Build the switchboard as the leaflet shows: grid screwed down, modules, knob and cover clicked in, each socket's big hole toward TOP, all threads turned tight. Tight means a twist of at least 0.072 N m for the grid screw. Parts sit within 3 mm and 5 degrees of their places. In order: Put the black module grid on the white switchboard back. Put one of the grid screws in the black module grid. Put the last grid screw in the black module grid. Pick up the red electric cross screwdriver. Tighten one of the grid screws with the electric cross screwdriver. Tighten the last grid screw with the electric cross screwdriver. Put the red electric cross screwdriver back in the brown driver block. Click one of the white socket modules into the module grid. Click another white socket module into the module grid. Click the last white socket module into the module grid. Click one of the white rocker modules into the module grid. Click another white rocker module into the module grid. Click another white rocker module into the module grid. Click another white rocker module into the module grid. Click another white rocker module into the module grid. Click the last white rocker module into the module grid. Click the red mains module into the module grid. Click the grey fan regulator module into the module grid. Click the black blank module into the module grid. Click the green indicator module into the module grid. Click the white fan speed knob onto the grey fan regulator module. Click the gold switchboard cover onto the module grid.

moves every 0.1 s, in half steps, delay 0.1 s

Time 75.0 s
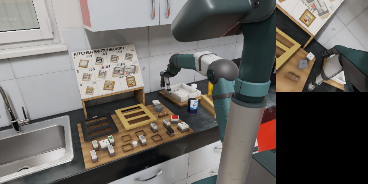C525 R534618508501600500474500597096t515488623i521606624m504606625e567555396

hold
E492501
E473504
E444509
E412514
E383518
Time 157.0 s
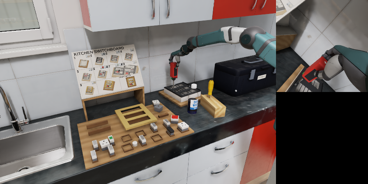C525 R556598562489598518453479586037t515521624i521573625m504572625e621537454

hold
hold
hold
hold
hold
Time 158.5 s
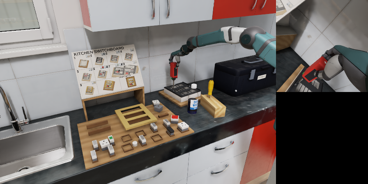C525 R556598562489598518453479586037t515521624i521573625m504572625e621537454

hold
hold
hold
hold
hold
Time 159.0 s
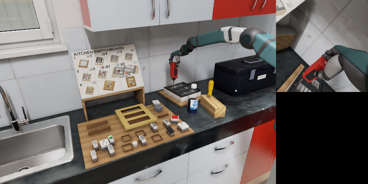C525 R556598562489598518453479586037t514521624i521573625m504572625e621537454

hold
hold
hold
hold
hold
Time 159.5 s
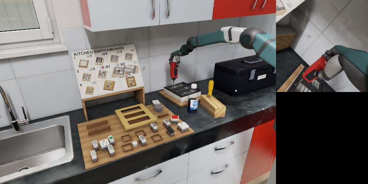C525 R556598562489598518453479586037t514521624i521573625m504572625e621537454

hold
hold
hold
R500506500
hold
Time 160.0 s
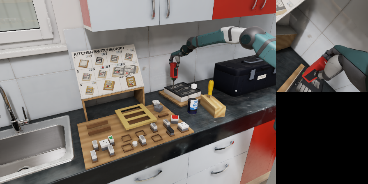C525 R556598562489598517453480586037t514521624i521573625m504572625e621537454

hold
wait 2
R502504501
Rt505531491
hold
hold
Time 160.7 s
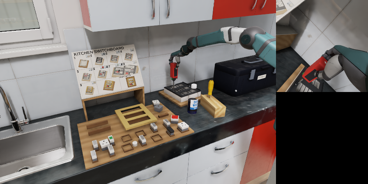C525 R556598562490598517453480586037t514521624i521573625m504573625e621537454

hold
R500508500
R500510500
R502510501t508530491i499481494m500490497
hold
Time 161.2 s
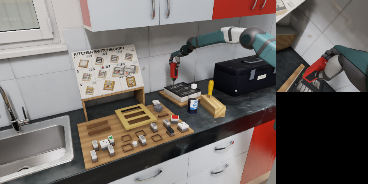C525 R556598562489598517452480586037t510521624i521572625m504573625e621537454

Rt513530491i498482495
Rt517532491m500488497
Rt520534490i498483495
Rt524534490i499485496m499488496
Rt526532491i499487497m499488497
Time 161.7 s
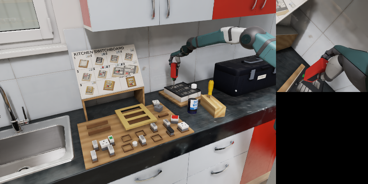C525 R555599561490598518452479585035t502521623i521568624m506573625e621537454

Rt526529492i498489497m499489497
R503504502498500499500t525528493m498490497
R500500500499498497500t524527493i498490497
R501500503501500498500t524526494
R507500504500502500500
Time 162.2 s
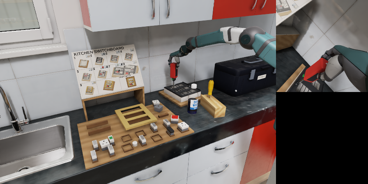C525 R554598561491598518449480584036t503520623i521569624m505574625e620537454

hold
hold
R505498503500502500500t523527493
R502496501501498498500
R500498500501498498500
R500498500503498499500t523528492i498488497
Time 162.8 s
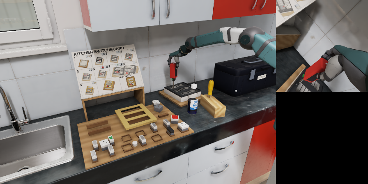C525 R554598560493598519446480582036t504520623i521569624m504573625e620537454

hold
R505496503500502500500t523529492
R507496504
Rt523530492i499487497m499489497
hold
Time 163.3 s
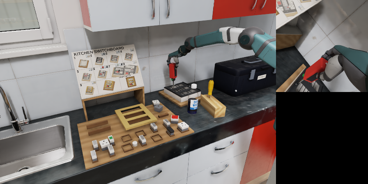C525 R553599560494598520444481580037t506520623i520570624m504573625e619537453

R506498502502500501500
R501498498504498498500
R499498497504496498500
R498498496504496498500t521529492i499488497m499491497
R498498496505496496500
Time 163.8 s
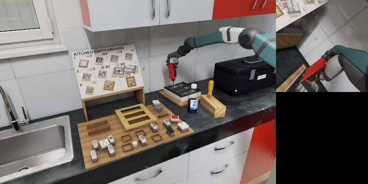C525 R551599559496598522440480577037t507520624i520570625m504573625e619537453

R499500497504496498500
R501498498501498498500
hold
hold
hold
R502498501503500499500t520530491i499486496
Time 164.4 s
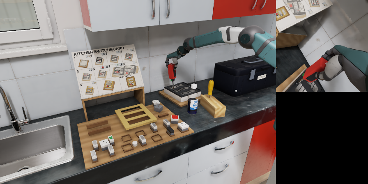C525 R550599557498597523436481574037t509519624i520570625m503573625e618536452

R499498497506496499500
R497500493506496499500
R497500493504496498500
R499498497503498499500
R502498504
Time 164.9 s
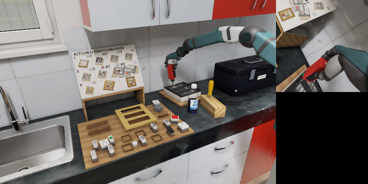C525 R549599555500596527432481570037t510519624i520570625m503572625e618535451

hold
hold
R502498501503500499500
R499500494504496498500t518532490
R498500492505494496500t518532490
R498500492507496497500i499485496
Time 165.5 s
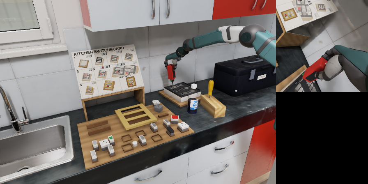C525 R548600554501596528429481568037t511519624i520570625m503572625e618534450

R499500497504498501500
hold
hold
hold
R503496502
R502496501
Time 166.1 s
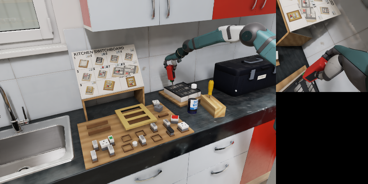C525 R548600553502595531426481565037t512519624i520571625m503572625e618533449

R502494501
R503492502
hold
hold
R502494497503500499500
R500496493506496499500
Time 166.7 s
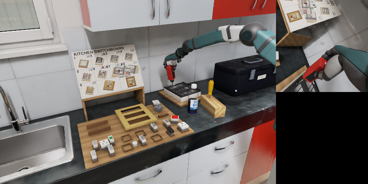C525 R547600552502595531426481565037t512519624i520571625m503572625e618533449

R499498490507494497500
R499498490506496499500
R500496493504498501500
hold
Rt516532489i500482495m501491497
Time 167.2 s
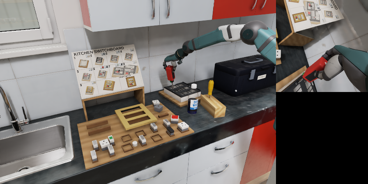C525 R547601550503594535422481560037t513520624i520572625m502573625e618531447

hold
hold
R500498493503500499500
R499500487506496499500
R498500484507494497500
R498502484507494497500t516533489i499480495m500489497
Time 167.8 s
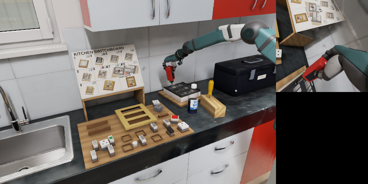C525 R546601549504593537420480557037t514521624i520572625m503573625e618530447

R500502488t516534488i499479494
hold
Rt515532488
Rt500530490m501496498
Rt494525493i502482496m501499500
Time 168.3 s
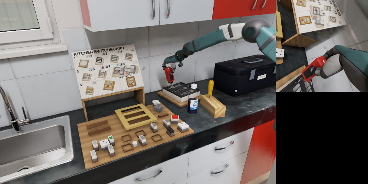C525 R545601547504592540418480554033t532523624i518574625m503567623e618528445

R504498501t492523494i502483496
Rt491523494i502482496
Rt492523494
R498500499t493523494
Rt494523494
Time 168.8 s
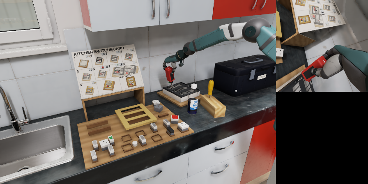C525 R546601547504592540419480555035t526522624i519574625m503570624e618528445

R497494498t495525492m500494498
R497486498t496527492i500480495
R497486498t497529491i500479495m501492498
Rt498532489i500477494m501491497
Rt498533489
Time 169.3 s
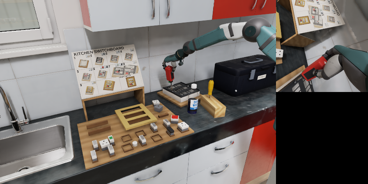C525 R546599547504592539419480555036t520521625i520574625m503572625e618528445

Rt499532489
R500494500i500478494
R507480504500502500500t499530490i500479494
R518464512498506503500
R544466531494516506500t499528491i500481495m500491497
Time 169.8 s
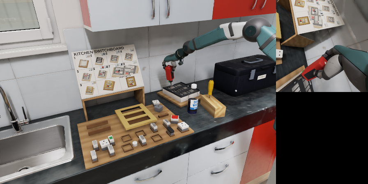C525 R546598547504592539419480555037t517521625i520573625m504572625e618527445

R571478552491524511500
R585488563488530514500
R590488567488532514500
R593488566488532514500t501530491i500481495
R593488566490532515500
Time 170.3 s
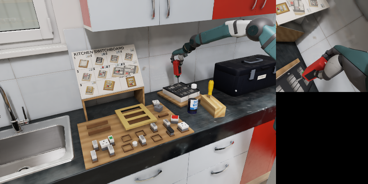C525 R563593560502595530435478573037t515521624i521573625m503572625e625528450

R590488567490532515500
R585490563491530513500
R570492551493524510500
R553494535497516508500
R531494518499510504500
